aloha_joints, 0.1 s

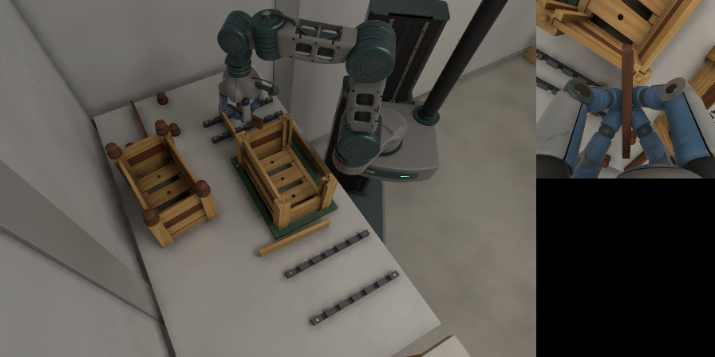R joints 36 58 1 98 3 81 -32, 168 -427 235, -1 -1 -100, 43 -90 1, 9, tips 0 -14 156, 17 0 156, 0 14 156, -14 0 155. Torso joints 587. Base. Camera 809 -260 979, -51 -7 -86, -15 99 1
[0.627, 1.006, 0.010, 1.702, 0.048, 1.418, -0.558, 0.06, 0.000, -0.014, 0.156, 0.017, 0.000, 0.156, 0.000, 0.014, 0.156, -0.014, 0.000, 0.155, 0.587, 0.000, 0.000, 0.000]

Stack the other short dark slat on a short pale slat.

[0.539, 1.011, -0.116, 1.802, -0.004, 1.452, -0.651, 0.00, 0.001, 0.008, 0.143, -0.017, -0.001, 0.131, 0.002, -0.018, 0.132, 0.014, -0.001, 0.136, 0.587, 0.000, 0.000, 0.000]
